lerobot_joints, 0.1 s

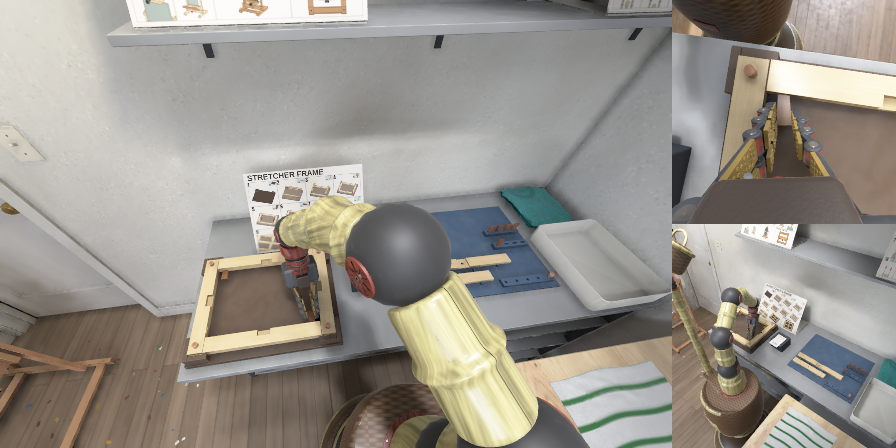R joints -34 5 47 85 6 65 -168, 376 271 858, -36 -13 -93, -33 94 0, 19. Torso joints 126. Base. Camera 54 194 1615, 66 -1 -75, -1 -100 0
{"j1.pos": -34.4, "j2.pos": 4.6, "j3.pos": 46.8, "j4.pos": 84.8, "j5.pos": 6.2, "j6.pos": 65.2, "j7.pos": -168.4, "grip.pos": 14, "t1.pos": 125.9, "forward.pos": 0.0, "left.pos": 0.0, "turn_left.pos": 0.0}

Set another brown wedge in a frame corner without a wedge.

{"j1.pos": -34.4, "j2.pos": 4.5, "j3.pos": 46.7, "j4.pos": 84.8, "j5.pos": 6.2, "j6.pos": 65.3, "j7.pos": -168.3, "grip.pos": 26, "t1.pos": 125.9, "forward.pos": 0.1, "left.pos": 0.0, "turn_left.pos": 0.0}
